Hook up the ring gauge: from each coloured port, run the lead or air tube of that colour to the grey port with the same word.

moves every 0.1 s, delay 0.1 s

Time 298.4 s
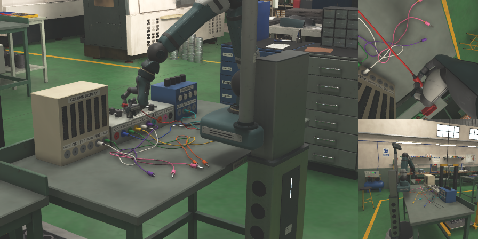C517 R448637743416551518535577446001t517534606i519555608m506545562e551538774

R493494462499493502500
R494493462499493502500
R495493462499493502500
R496493462499493502500
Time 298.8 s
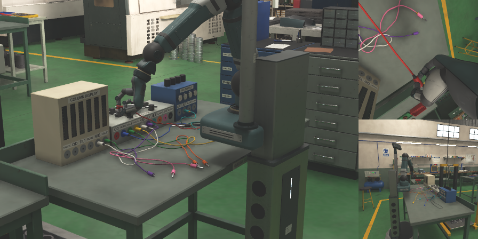C517 R445634727413549509538577449001t517534606i519555608m506545562e546540770

R497494462499493502500
R498494461498493502500
R500495470499495502500
R501498485
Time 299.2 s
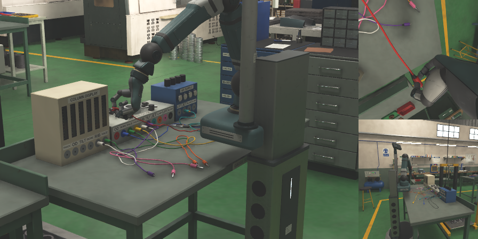C517 R443631711412547499541577452001t517534606i519555608m506545562e543541765

Rt505518490i506477480
Rt504514493i505480483m500500499
Rt503509495i504483486m500501498
R501499500500500500500t502505497i503485489m500500499
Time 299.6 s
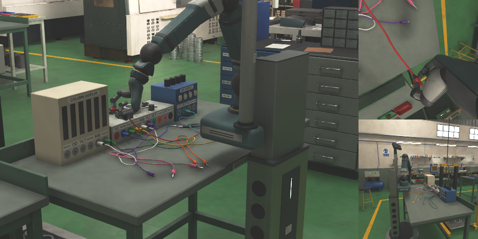C517 R443631709411546498541577452001t517534607i519555608m506545562e542541764

R501499496500499501500
R500497482499497501500m500499501
R500495469499495501500
R502494466499494501500
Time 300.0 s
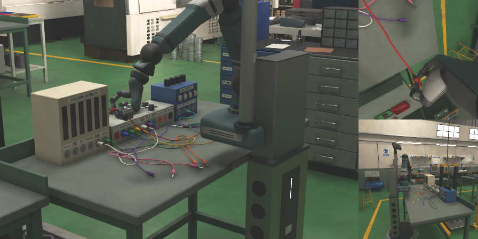C517 R443630704411545495542577452002t518533607i519554608m506545561e542542763

R503496472499495501500t502507496m500500501
R502497485499497501500t501509495i503484487
R501499495t501507496i503486489
hold
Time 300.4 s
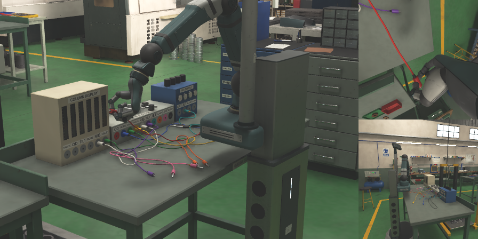C517 R444628694411544490544578454002t518533607i519554608m506545562e540543759

hold
hold
hold
hold
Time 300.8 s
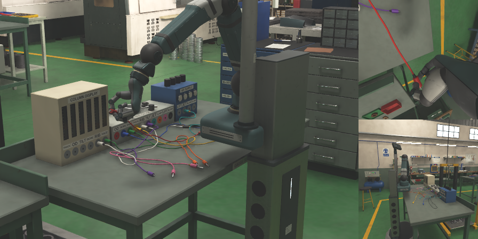C517 R444628694411544490544577454002t519532607i519554608m506545562e540543759

hold
hold
hold
hold
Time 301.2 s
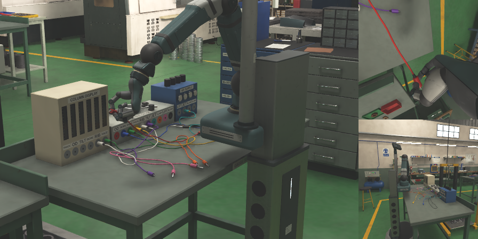C517 R444628694411544490544577454002t519532607i519554608m506545562e540543759

hold
hold
hold
hold
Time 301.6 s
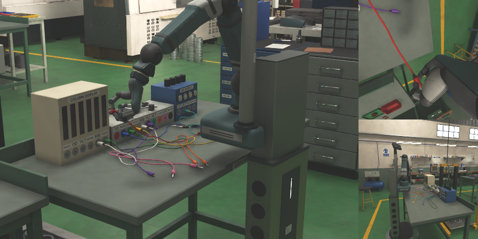C517 R444628694411544490544577454002t519532607i519554608m506545562e540543759

R500499502500501500500
R501493513500504498500
R501486526499508496500
R502479537499512494500
R504476544499515493500
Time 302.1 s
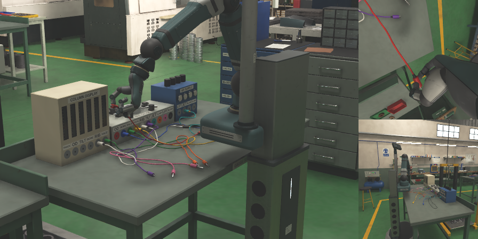C517 R445625702412547497543575450002t519532607i519554608m506545562e542542762

R505475546498516493500t500510495i504484488
R506475546498516493500t500512493i504482485
R508475546498516493500t501515491i505480483
R509475547498517493500t501517490i505478481
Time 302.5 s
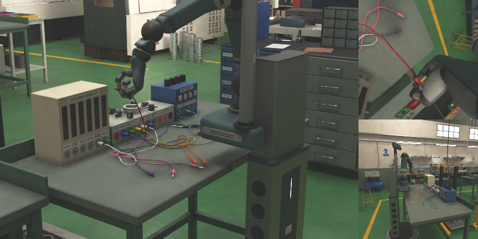C517 R448614721419556515537570439002t518533607i519554608m506545562e550539770

R510476547498518493500t502520488i506477479
R511478548498518493500t502521488i506476478
R511482550498519493500t502520488
R510486551498521493500
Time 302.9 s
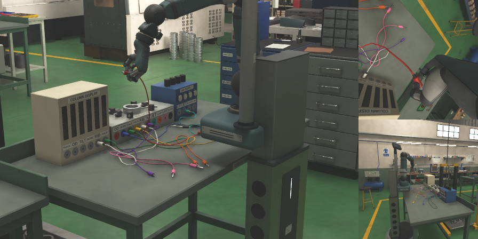C517 R453605741431564533526565428001t518533607i519554608m506545562e559537776

R510491552498522493500
R510495553498522493500
R511500553498523494500
R512505552497524494500
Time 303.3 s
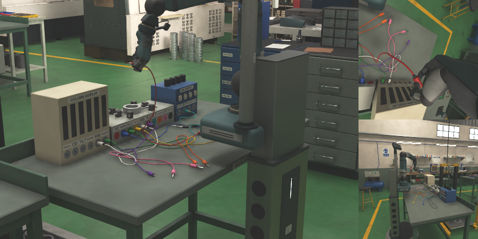C517 R459602763451572549508560421001t518533607i519554608m506545562e565537779

R512514550497524495500
R511525546497523496500
R507536537497520499500
R503544528497516501500
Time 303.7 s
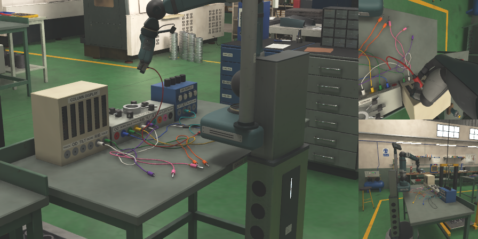C517 R465610782474577559484557419001t518533606i519554608m506545562e567537779

R499549519498512502500
R497551512498509503500
R494552509499507502500
R492551507499506502500
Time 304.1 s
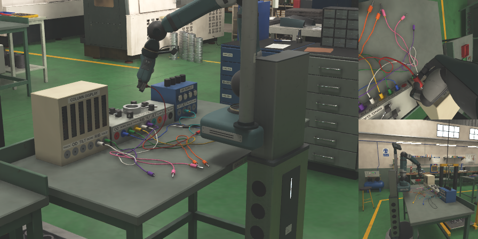C517 R465631789482578560468553422001t518533606i519554608m506545562e562537779

R488550507499505500500
R486548507499505499500
R484546507499505497500
R482545508499504496500
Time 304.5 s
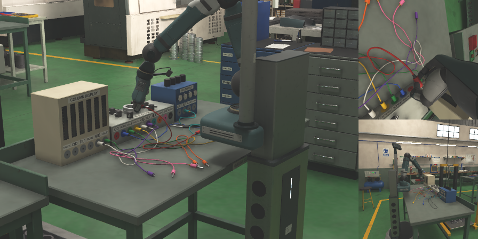C517 R460653792488579560462552423001t517533606i519554608m506545562e545539780

R480544508499504495500
R480543509499504494500
R480541509499503494500
R480538510500502496500
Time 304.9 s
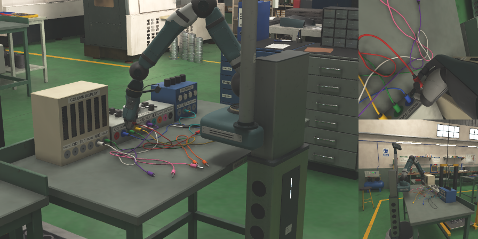C517 R452672796499581559462554425001t517533606i519554608m506545562e523548782

R482533510500501498500
R484527511
R485518511500500500500
R485510511t502518490i506477480
